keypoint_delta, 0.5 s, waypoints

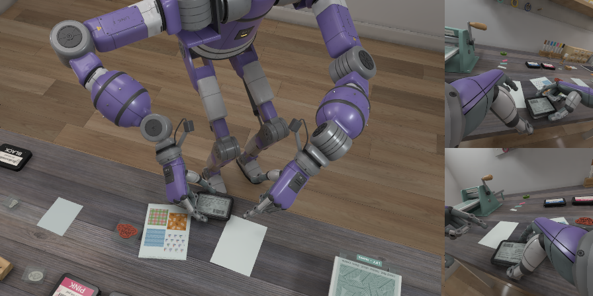R -36 863 507, 69 71 -16, -23 0 -97, 45, tips 15 5 124, 15 87 125, 6 45 65, -10 42 58. L 70 814 498, -69 71 17, 24 0 97, 59, tips 15 4 124, 15 -97 125, 6 -43 74, -10 -40 66. Camera 878, 0 78 62, 100 0 0

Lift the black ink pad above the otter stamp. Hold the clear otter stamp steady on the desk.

R500500500502500509498500491t500494500i499508500m500499506r500498506 L500500500499500496501500504t500500500i500500500m500500501r500500500
